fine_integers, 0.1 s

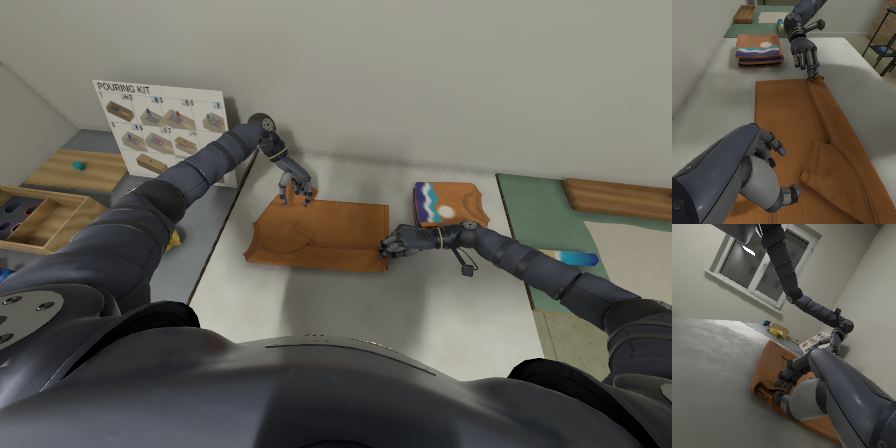R 382 -101 27, -19 58 -79, 2 81 59, 1, tips 16 40 123, 23 57 125, 6 57 125, -10 42 59, -22 40 54. L 499 191 74, -57 9 -82, -22 94 26, 29, tips 15 -16 124, 15 -77 125, 6 -44 74, -10 -40 66, -22 -39 59. Base. Head 8 60. Camera 116 9 639, 49 7 -87, 14 -99 0
38161,-10122,2669,636,-28131,-9157,144,1600,4036,12302,2330,5681,12479,598,5678,12457,-1000,4172,5896,-2159,4038,5362,49933,19113,7364,3834,-25139,-2465,2921,1458,-1647,12418,1512,-7740,12536,605,-4396,7409,-978,-3990,6581,-2155,-3872,5922,0,0,0,1409,10487

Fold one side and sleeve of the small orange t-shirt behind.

38211,-10196,2731,626,-28128,-9160,1686,1499,2971,12453,2337,6297,12536,614,6266,12554,-1000,4014,6497,-2089,3897,5926,49939,19123,7357,3833,-25138,-2464,2927,1472,-1621,12419,1513,-7676,12536,573,-4401,7325,-981,-3981,6581,-2105,-3901,5851,-1,1,-3,1428,10471
